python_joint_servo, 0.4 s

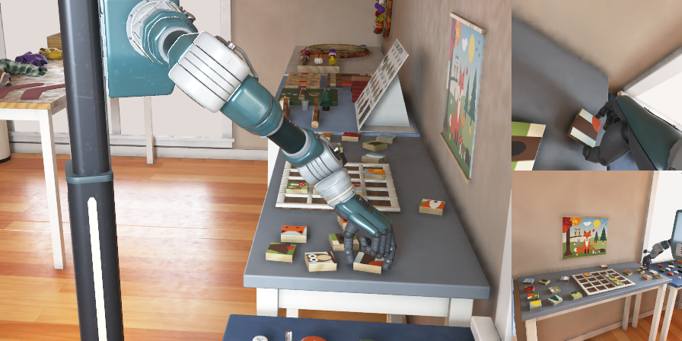R joints 39 88 -80 113 23 -48 98, 402 -441 19, -1 1 -100, 81 -58 -1, 34, tips 15 12 124, 15 79 126, 6 43 74, -10 40 66, -22 40 59. Torso joints 733. Base. Camera -129 -1526 589, 26 92 -31, 96 -27 0
arm.servo_j([0.675, 1.541, -1.391, 1.969, 0.394, -0.837, 1.704])
arm.gripper.move(0.034)
arm.move_thumb(0.015, 0.012, 0.124)
arm.move_index(0.015, 0.079, 0.126)
arm.move_middle(0.006, 0.043, 0.074)
arm.move_ring(-0.010, 0.040, 0.066)
arm.move_little(-0.022, 0.040, 0.059)
torso.move(0.733)
base.move(0.000, 0.000, 0.000)

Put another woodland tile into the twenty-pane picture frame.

arm.servo_j([0.689, 1.568, -1.374, 2.000, 0.428, -0.851, 1.676])
arm.gripper.move(0.017)
arm.move_thumb(0.015, 0.025, 0.123)
arm.move_index(0.016, 0.068, 0.124)
arm.move_middle(0.006, 0.043, 0.069)
arm.move_ring(-0.010, 0.040, 0.061)
arm.move_little(-0.021, 0.040, 0.056)
